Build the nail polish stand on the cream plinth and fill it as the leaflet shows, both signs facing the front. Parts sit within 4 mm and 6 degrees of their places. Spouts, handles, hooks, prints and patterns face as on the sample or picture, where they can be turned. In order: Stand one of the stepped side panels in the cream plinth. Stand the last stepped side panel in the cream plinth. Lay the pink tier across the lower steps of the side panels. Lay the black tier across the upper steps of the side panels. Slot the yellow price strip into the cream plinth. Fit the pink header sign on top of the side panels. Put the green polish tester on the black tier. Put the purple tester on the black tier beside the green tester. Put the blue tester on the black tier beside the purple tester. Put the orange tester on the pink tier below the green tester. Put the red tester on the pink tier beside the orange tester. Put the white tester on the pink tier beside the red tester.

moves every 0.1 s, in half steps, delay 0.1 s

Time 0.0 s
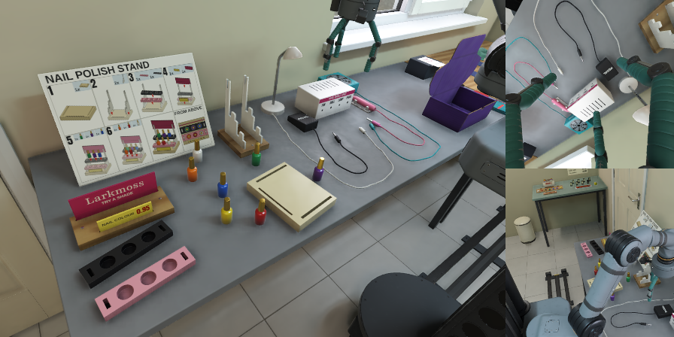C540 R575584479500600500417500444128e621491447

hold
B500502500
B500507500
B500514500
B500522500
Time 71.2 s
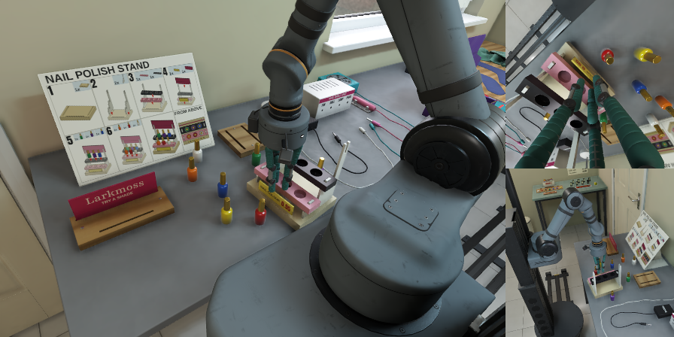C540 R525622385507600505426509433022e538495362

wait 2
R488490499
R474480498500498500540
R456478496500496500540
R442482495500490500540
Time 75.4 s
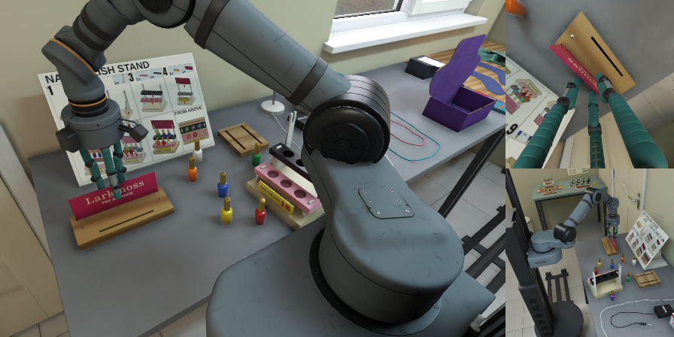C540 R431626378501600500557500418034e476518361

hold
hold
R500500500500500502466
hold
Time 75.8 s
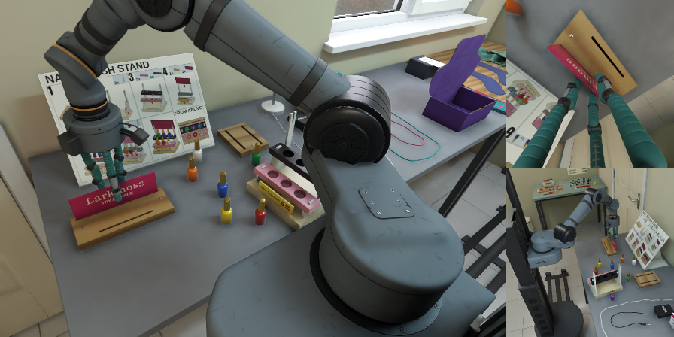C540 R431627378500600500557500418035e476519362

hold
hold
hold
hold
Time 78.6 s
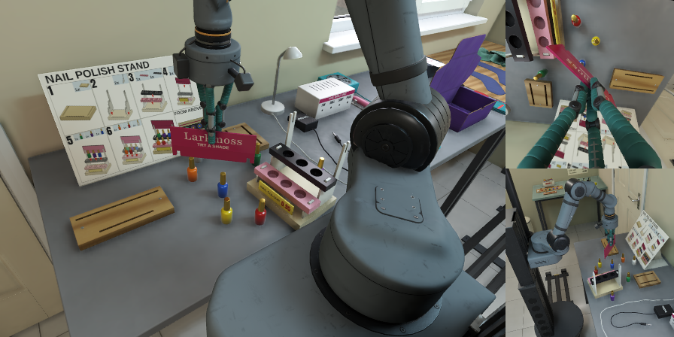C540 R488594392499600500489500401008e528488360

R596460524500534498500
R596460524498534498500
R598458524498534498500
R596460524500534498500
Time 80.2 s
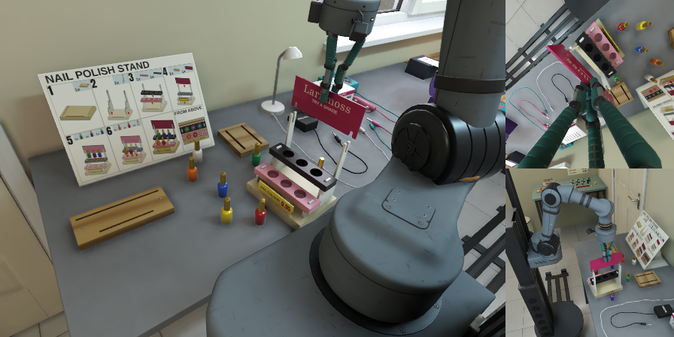C540 R548574406500600500426500433008e562482351

hold
hold
hold
R498502500
R496506502500498500500
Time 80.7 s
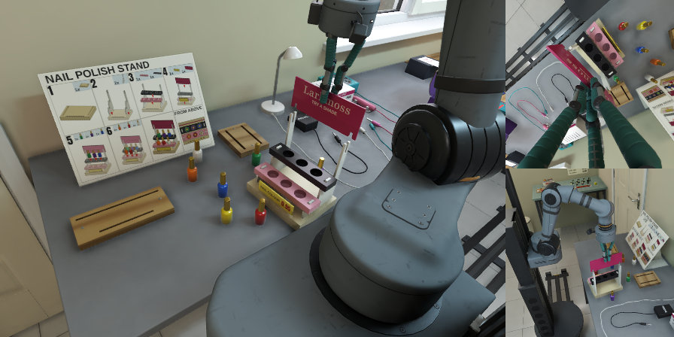C540 R548574406500600500426500433008e562482352

R496510502
R498510502
R500510502
R500510500
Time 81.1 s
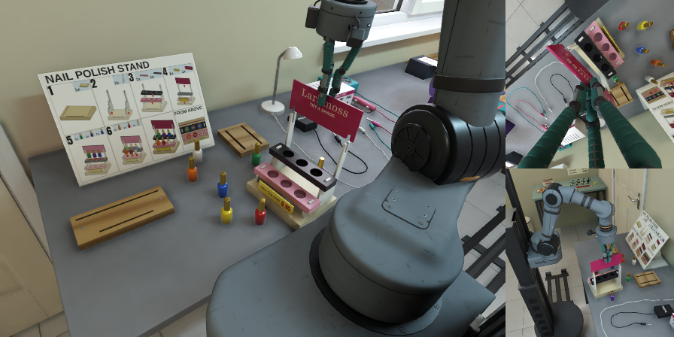C540 R547577407500600500426500432008e561482353

R500508500
R500506500
R500506500
R500506500
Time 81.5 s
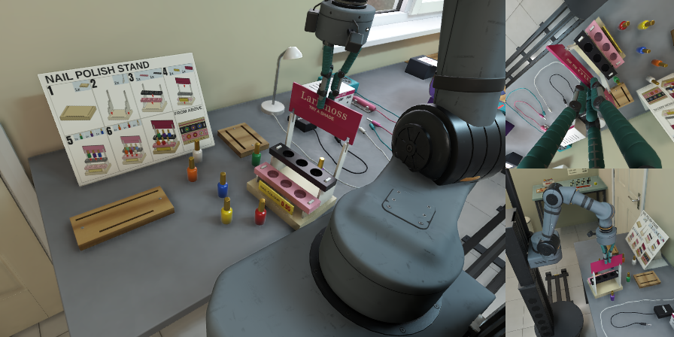C540 R547578407500600500426500432008e561483353

R500506500
R500508500
R500510500
R500512500
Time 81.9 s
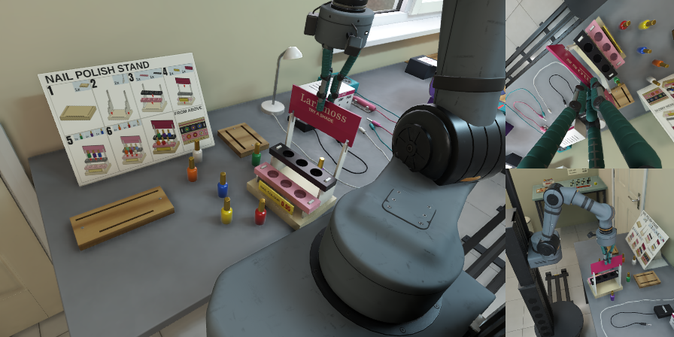C540 R547580407500600500426500432008e561483354

R502512500
R502510500
R500510500
R498512500
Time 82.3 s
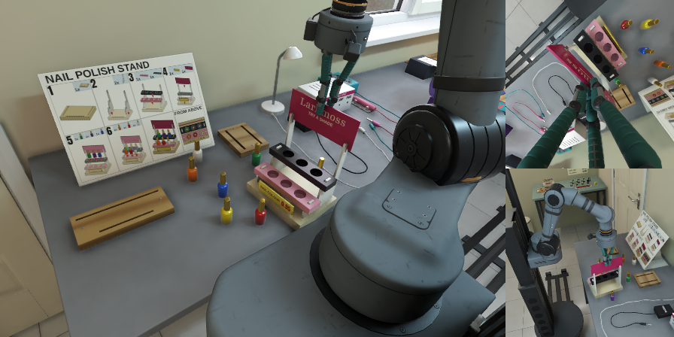C540 R547582407500600500426500432008e561483355

R500512500
R500510500
R500510498
R500512498
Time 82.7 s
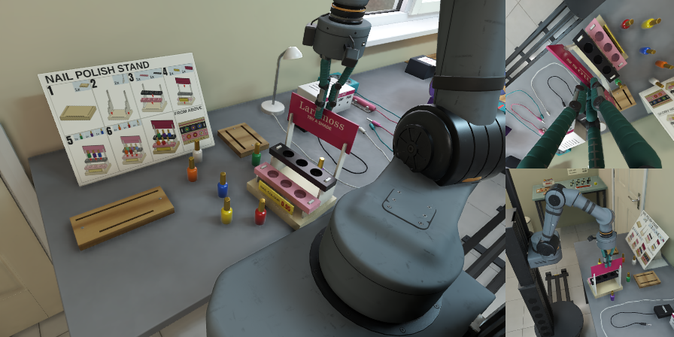C540 R547585407500600500426500432008e561484356

R500512500
R500512500
R500508500
R500504500
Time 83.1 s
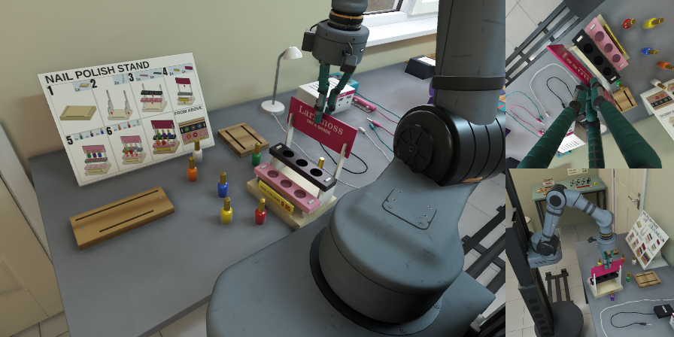C540 R547588406500600500426500432008e561484357

R500504500
R500504500
R500504500
hold
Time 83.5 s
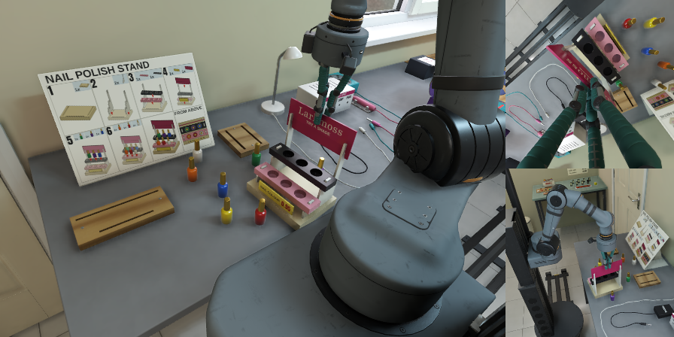C540 R547588407500600500426500432008e561484357

hold
R500502500
hold
R500502500498500500500
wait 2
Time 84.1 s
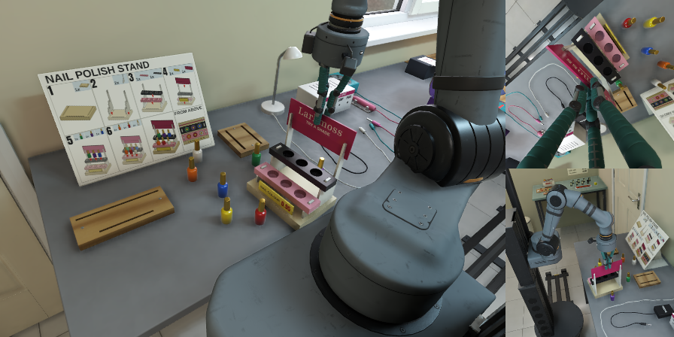C540 R547588407500600500426500432008e561484357

R500502500500500498516
hold
hold
R500502500498500500500
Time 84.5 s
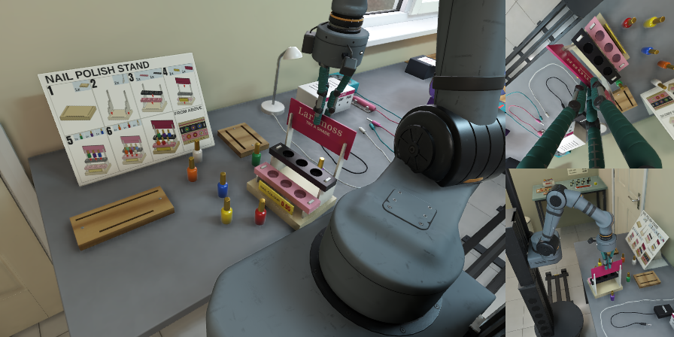C540 R547589407500600500426500432012e561484357

hold
hold
R500490500
R500474500
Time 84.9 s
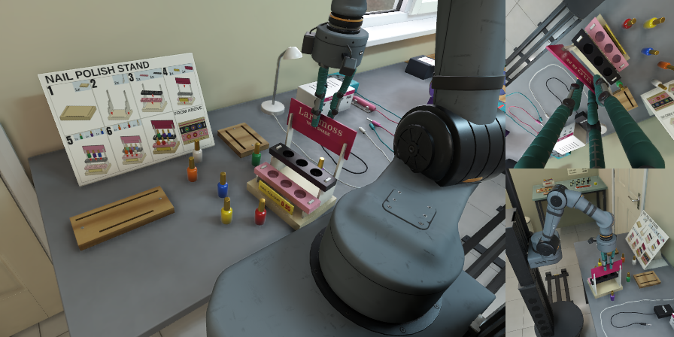C540 R547589406500600499426500432024e561484357

R498462500
R496456502
R485458511500500500514
R466466525
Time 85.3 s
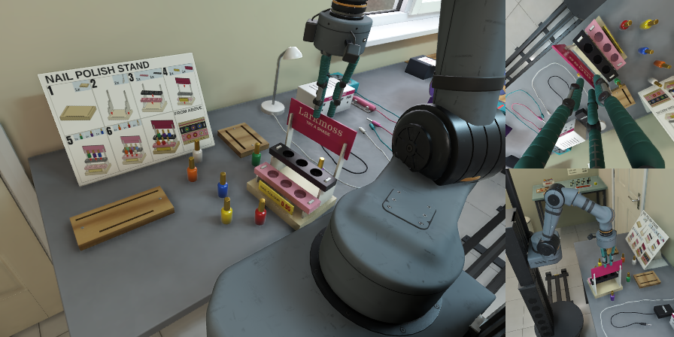C540 R547581407500600500426500432024e561483354

R443476540
R424484552
R415492557e449526558
R415502557
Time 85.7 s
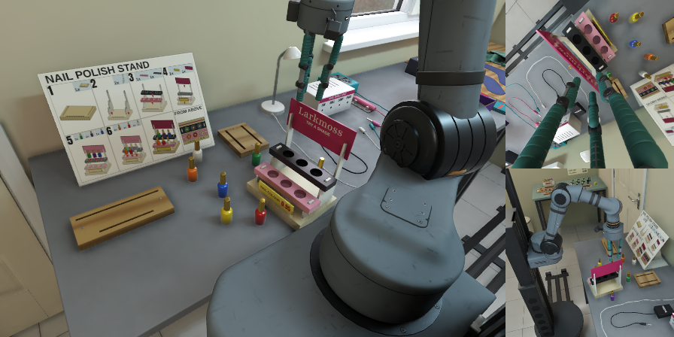C540 R536575415500600500426500432038e554485361

R424522552
R434550545
R449576534
R468592525
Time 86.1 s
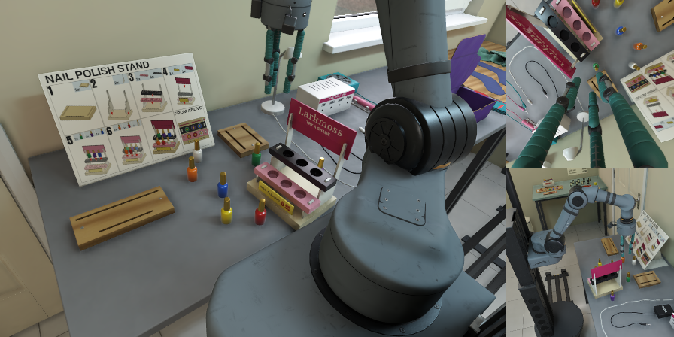C540 R519580426501600499426500432038e542492374

R483602517
R489606507
R496604504
R500596500
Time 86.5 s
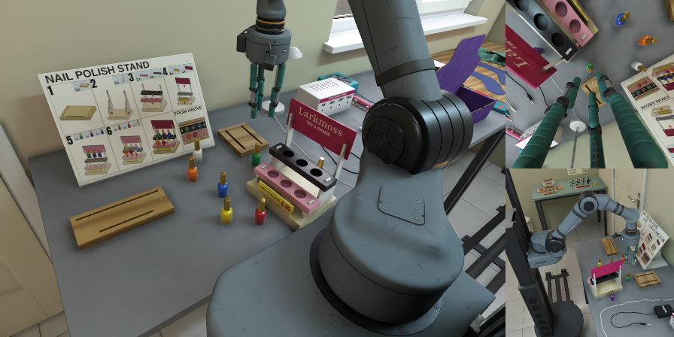C540 R514602429501600499426500432038e536500383

R502578500
R502554500
R502530500
R502512498
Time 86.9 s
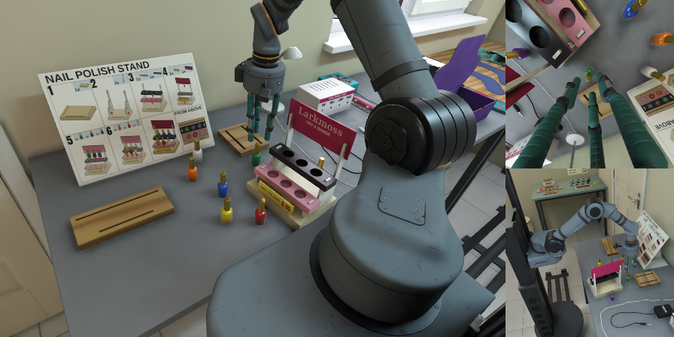C540 R513618430501600499426500432038e534508388

hold
hold
hold
R502516500
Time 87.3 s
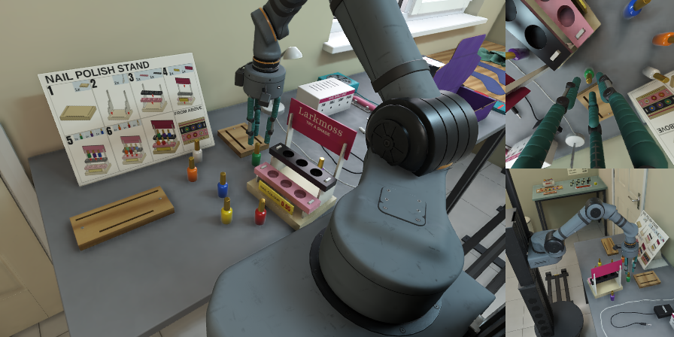C540 R514620429500600500426500432038e534508388

R504532500500502500500e504522506
R502538500
R502536500
R498524500
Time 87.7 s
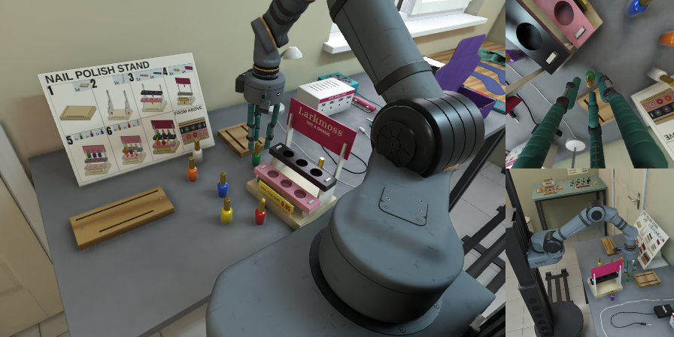C540 R514625429500600500426500433038e534512390

R498512500
R500504500
hold
hold
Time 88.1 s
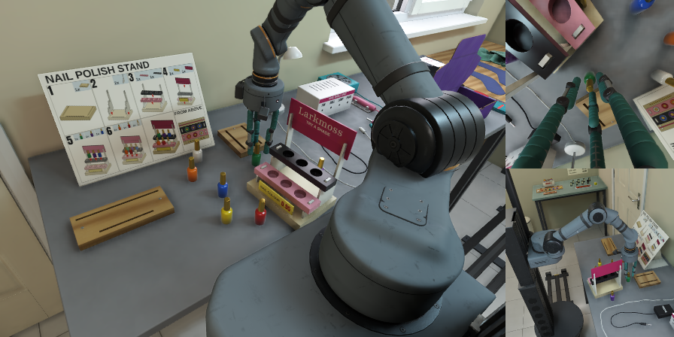C540 R514629429500600500426500433038e533514391

R500500500500500500468
hold
hold
hold
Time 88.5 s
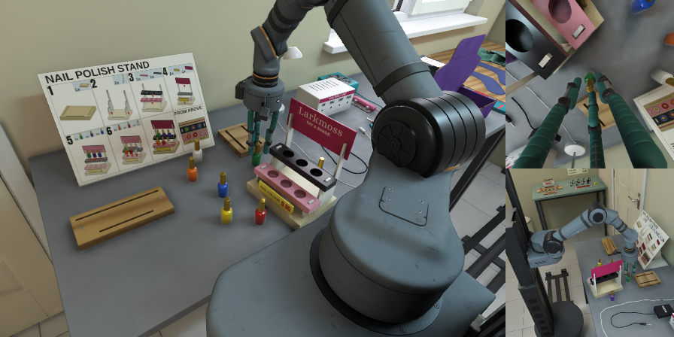C540 R514629429500600500426500433032e533514391

hold
hold
hold
hold
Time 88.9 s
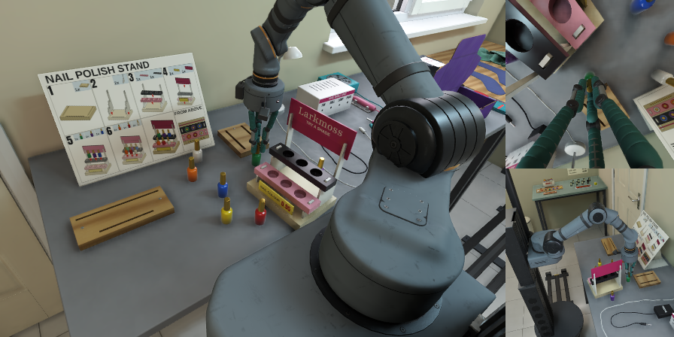C540 R514629429500600500426500433014e533514391

hold
hold
hold
hold
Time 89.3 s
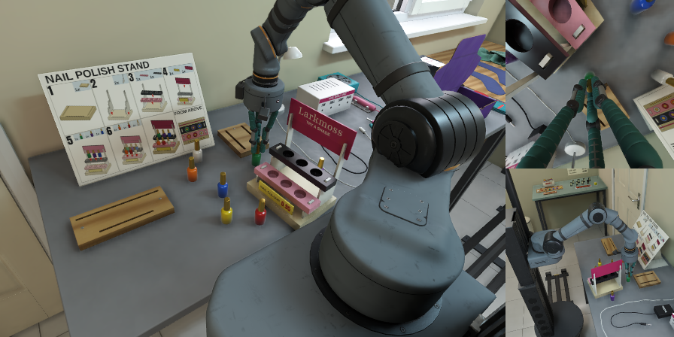C540 R514629429500600500426500433014e533514391

R498484498
R496466496
R489446489
R482432480
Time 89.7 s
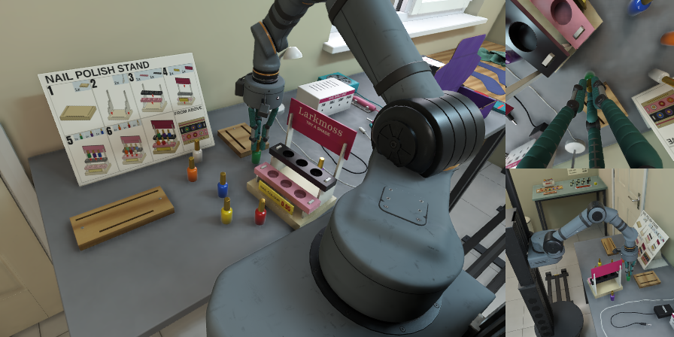C540 R514626429500600500426500433013e534512389

R476420474
R476414470
R491416465
R509424463
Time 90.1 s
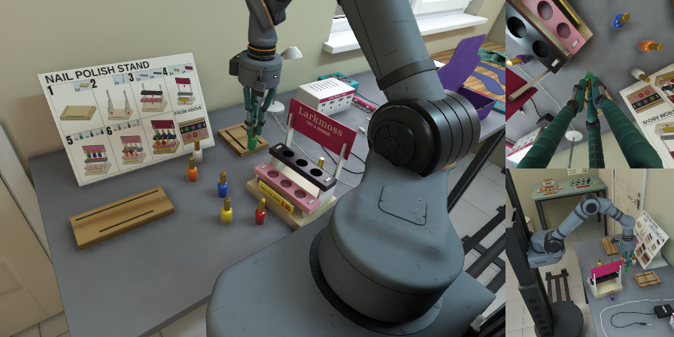C540 R509609424500600500426500433013e534501381

R537438461
R561450461
R577464460
R581478462
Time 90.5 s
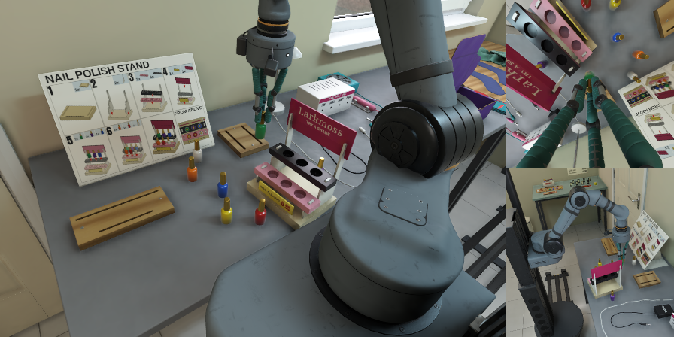C540 R516595416500600501426500433013e542491371

R569496469496500498500
R552512476
R531528486
R515532493
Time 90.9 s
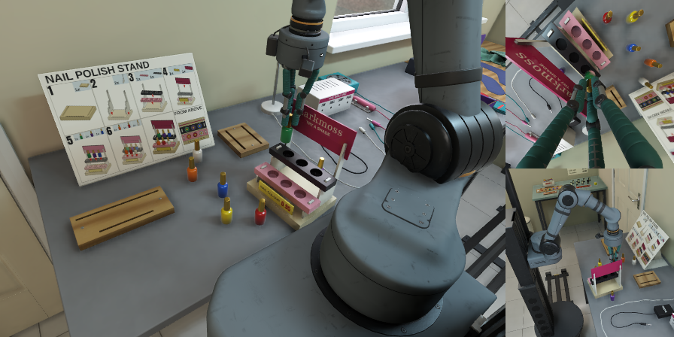C540 R531593409500600499426500433013e551488364

R506524498
R502512500
R500506500
hold
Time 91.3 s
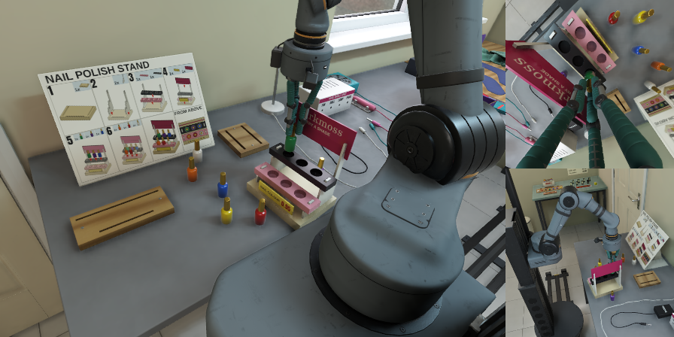C540 R533598408501600499426500433013e552489365

hold
hold
R500502502502500500500
R500506502
R500510500502500500500
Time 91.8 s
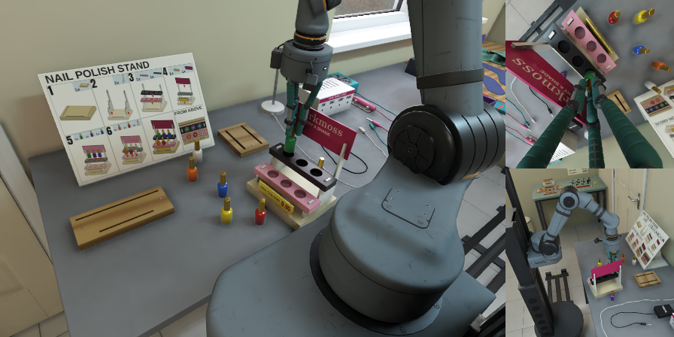C540 R533599408501600499426500433013e551489365

R500512500502500500500
R500512500
R500510500
R500506500
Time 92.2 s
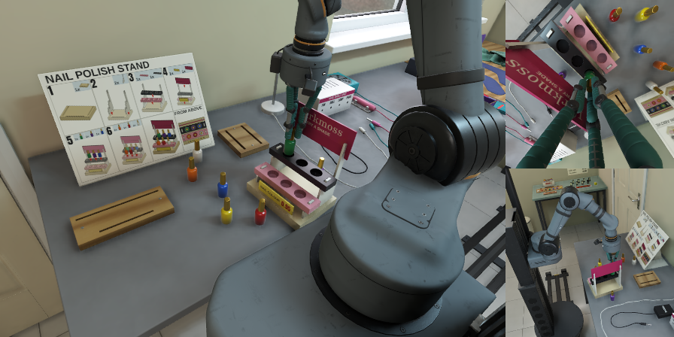C540 R533601408501600501426501433013e551489366

R500506500e504510500
R500506500e504510500
R502504500e502506502
R500506500e498500504
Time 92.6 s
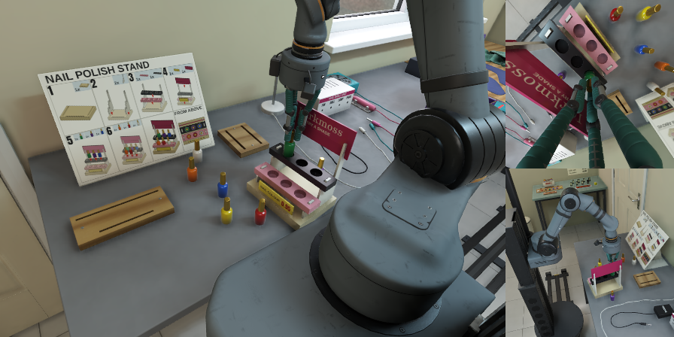C540 R533603408501600501426501433013e551491366

R498510500e496502506
R500510500
R500506500
R500504500
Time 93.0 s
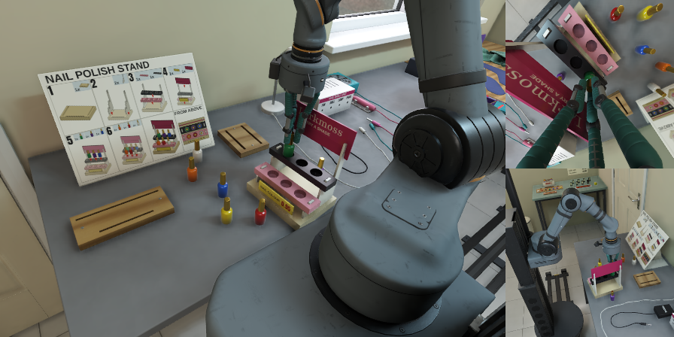C540 R533604409501600501426501433013e551491367

R500504500
R500504500
hold
R500500500
hold
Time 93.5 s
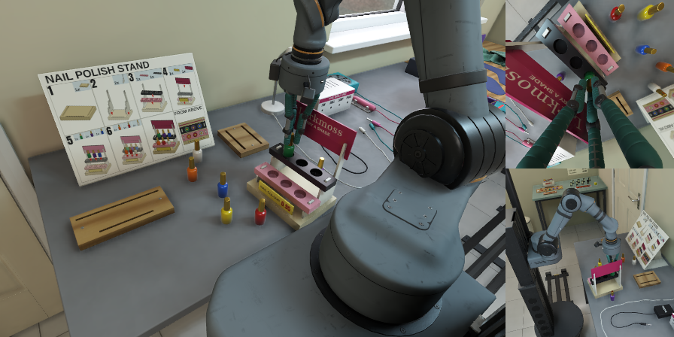C540 R533605408501600501426501433013e551491368

hold
hold
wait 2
R500500500500500500510
hold
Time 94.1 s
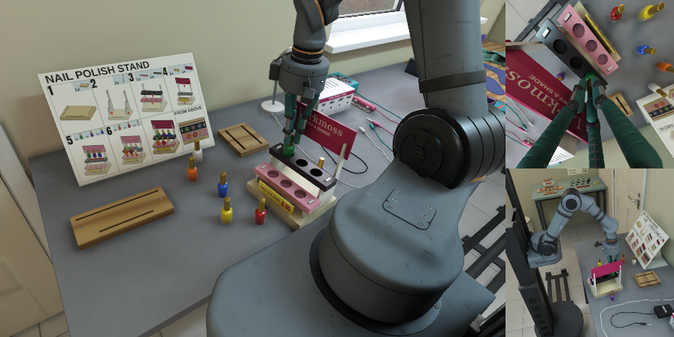C540 R533605409501600501426501433013e551491368

hold
hold
R500498500
R500484500
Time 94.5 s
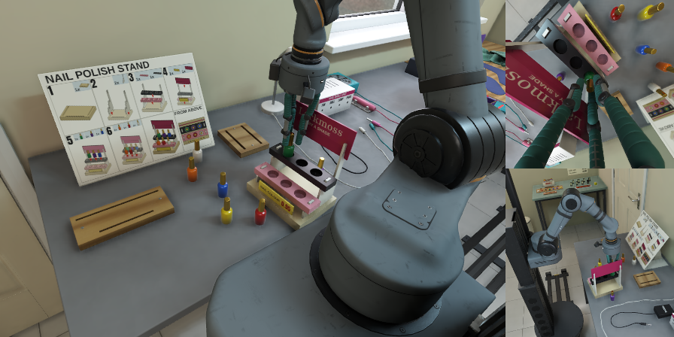C540 R533605408501600501426501433024e551491368

R500466500
R502442500
R504424500
R510410503
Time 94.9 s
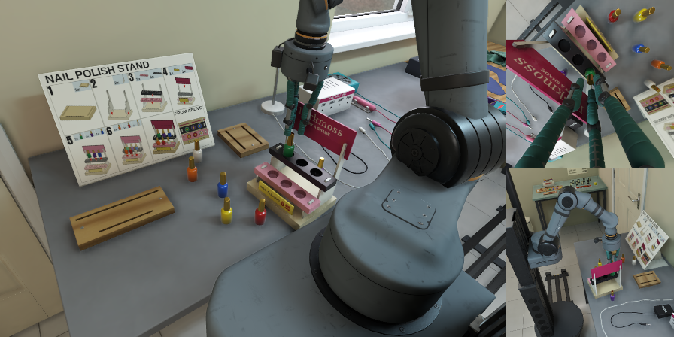C540 R533595409501600501426501433024e552489364

R520410506500498498515
R529428508498486498500
R537452511498472500500
R547478514498466500500
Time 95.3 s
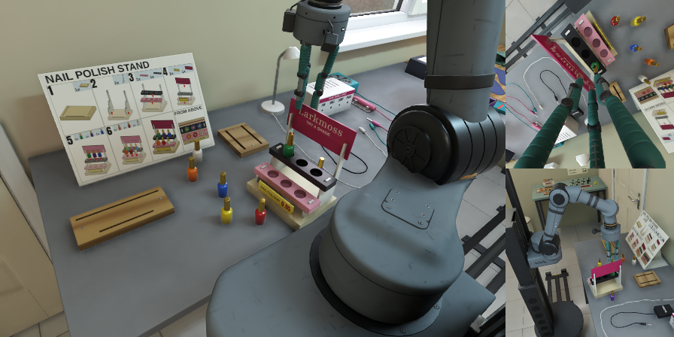C540 R537578410501600501431501428031e556484357

R557494517500464500500
R559508519500464500500
R557520519498464500500
R551538516500464498500
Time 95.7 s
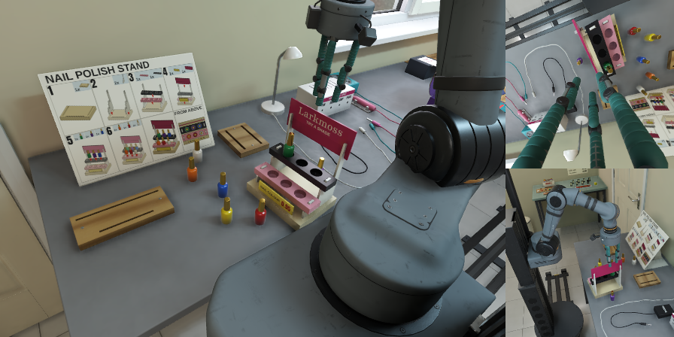C540 R549578413500600500452500412039e561485358

R541554515500468498500
R531576511500482500500
R523594508
R512602505
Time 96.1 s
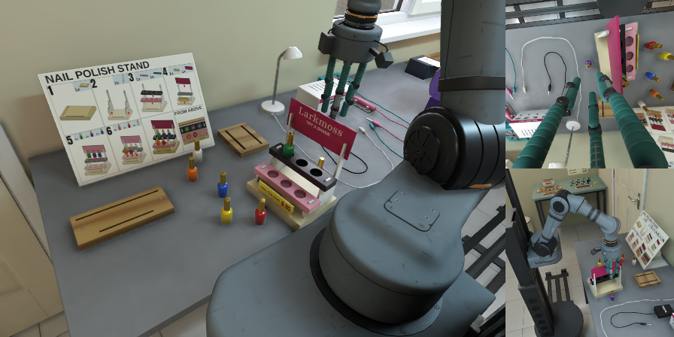C540 R558592416500600500469499405039e565488364

R504602502e503542540
R500592500e501542536
R500580500502500500500
R498560502
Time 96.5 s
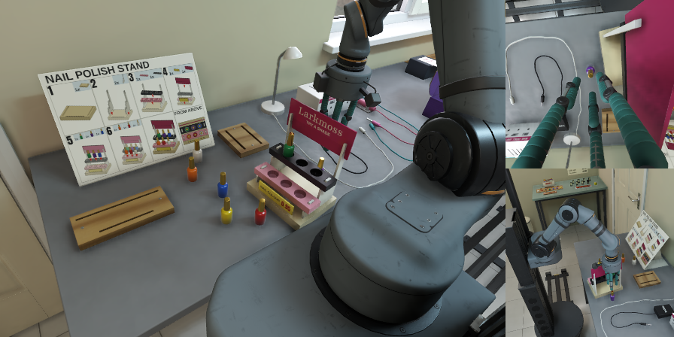C540 R559612416500600499469499405039e565497373

R498538500
R500516500
R500504498
R500500500
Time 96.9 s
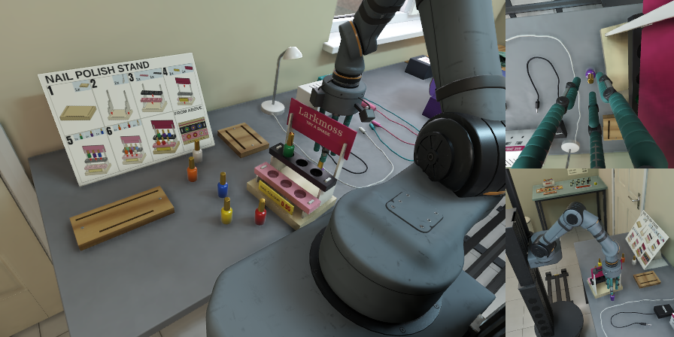C540 R559620416500600500469500405039e565501377

hold
R500502500
R498516500
R496530500
R496538500
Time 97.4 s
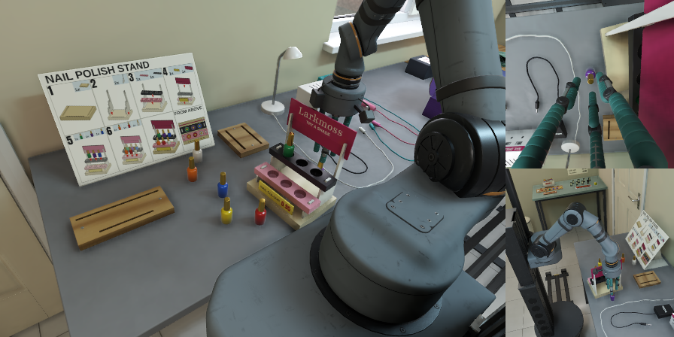C540 R559621416500600500469500405039e565502378

R502546498
R506548498
R508548499501500488468
hold
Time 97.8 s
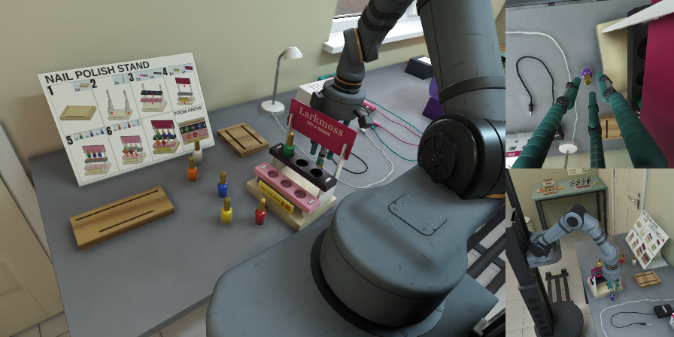C540 R557623416493600500468497405039e566504380

hold
hold
hold
hold
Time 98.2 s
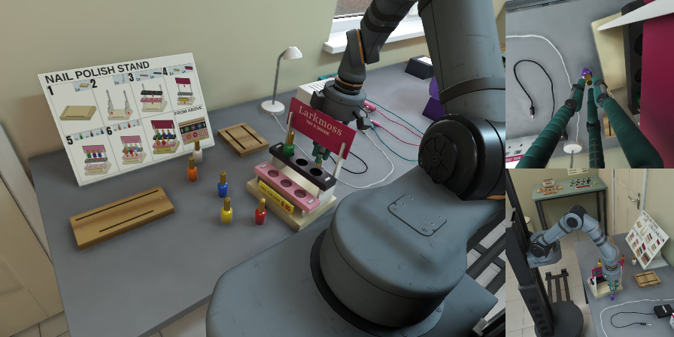C540 R556623417491600500463497407017e567504380

hold
hold
hold
hold
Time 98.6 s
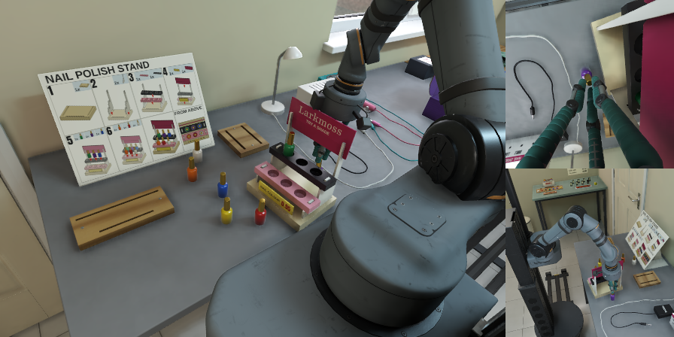C540 R556623417491600500462497407015e567504380

hold
R516542497
hold
hold
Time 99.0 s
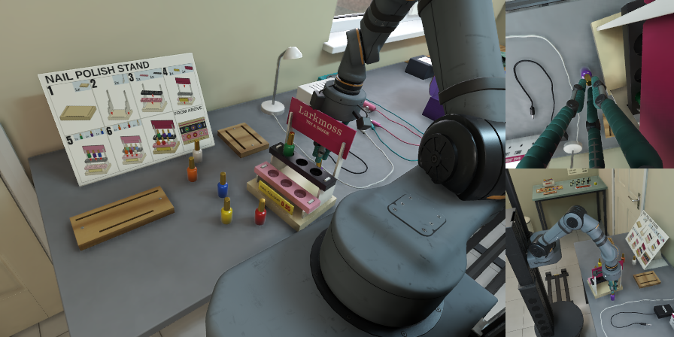C540 R556623417491600500463497407014e567504380

R514542497502484480524
hold
hold
hold
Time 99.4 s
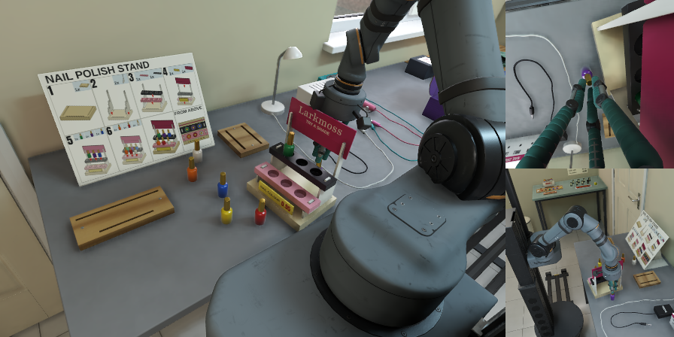C540 R556623417491600500464497407019e567504380

hold
hold
R516540497
R516526497
